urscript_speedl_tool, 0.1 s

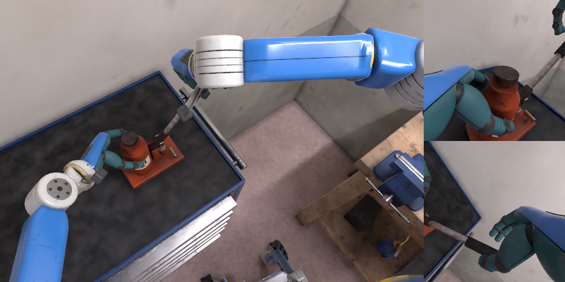R -10 511 393, 20 96 17, -63 0 78, 41, tips 16 19 124, 21 75 125, 4 74 125. L -158 644 294, 70 67 26, 35 0 -94, 54, tips 17 -8 125, 22 -76 125, 5 -78 125. Camera 748, 4 89 45, 100 -5 0

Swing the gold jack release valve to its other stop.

speedl(in_tool([0.040, -0.035, -0.056, -0.13, 0.17, -0.61]), a=5) # right
rq_move(162) # right
set_thumb([-0.009, 0.036, 0.001]) # right
set_index([0.001, -0.050, 0.000]) # right
set_middle([0.000, -0.040, 0.000]) # right
speedl(in_tool([0.000, 0.000, 0.000, 0.00, 0.00, 0.00]), a=5) # left
rq_move(150) # left
set_thumb([0.000, 0.000, 0.000]) # left
set_index([0.000, 0.000, 0.000]) # left
set_middle([0.000, 0.000, 0.000]) # left
